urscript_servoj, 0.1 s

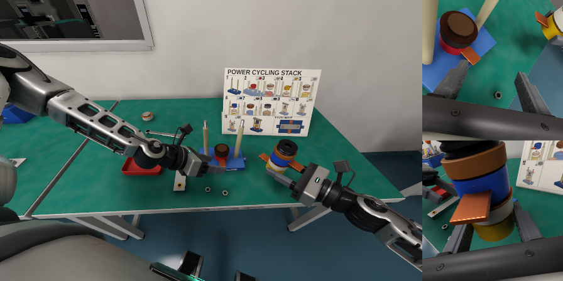R joints 21 60 -53 116 -36 13 -94, 416 -93 120, 47 87 -17, 88 -48 0, 53. L joints 106 52 -146 133 -19 -25 -53, 377 94 100, 48 -65 -59, -59 -73 33, 68. Torso joints 416. Base. Head 17 46. Camera 117 24 490, 66 21 -72, 30 -95 0
servoj([0.3614, 1.0454, -0.9189, 2.0167, -0.6327, 0.2292, -1.6457]) # right
rq_move(131) # right
servoj([1.8457, 0.9090, -2.5466, 2.3193, -0.3396, -0.4290, -0.9210]) # left
rq_move(96) # left
set_torso([0.416])
set_base([0.000, 0.000, 0.0000])
set_head([0.3051, 0.8010])

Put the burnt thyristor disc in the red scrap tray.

servoj([0.3505, 1.0445, -0.8964, 2.0071, -0.6209, 0.2571, -1.6559]) # right
rq_move(155) # right
servoj([1.7992, 0.7681, -2.4435, 2.3573, 0.0188, -0.7594, -0.9663]) # left
set_base([0.000, 0.000, 0.0001])
set_head([0.3026, 0.7982])
